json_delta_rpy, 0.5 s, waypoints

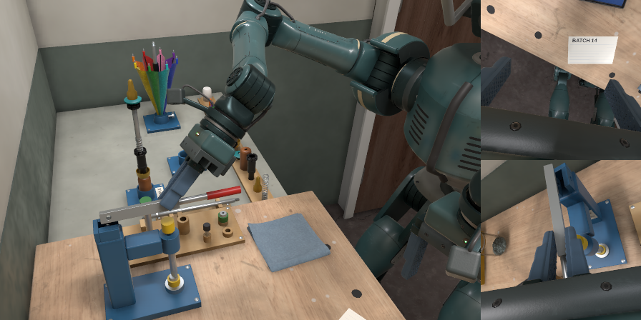R 634 -132 1020, 74 6 -67, -25 -90 -35, 12. L 443 224 1030, 0 0 -100, 0 -100 0, 110. Base. Camera 824 343 1440, -46 -68 -57, -83 55 1

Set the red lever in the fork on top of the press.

{"right": {"position": {"x": 1.6, "y": -5.3, "z": -11.1}, "rotation": {"roll": -7.6, "pitch": 1.3, "yaw": -0.7}, "grip": 0.00}, "left": {"position": {"x": -0.2, "y": 0.1, "z": 0.1}}}
